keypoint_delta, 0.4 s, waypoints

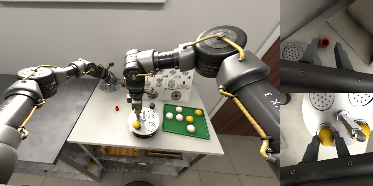R -14 480 358, 1 100 0, 5 0 -100, 33. L -147 524 658, 60 71 38, 54 0 -84, 38. Base. Camera 584, 0 70 71, 100 0 0

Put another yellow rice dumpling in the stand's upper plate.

R500509500500500496500501505 L500499500500501498500501499 B500500500
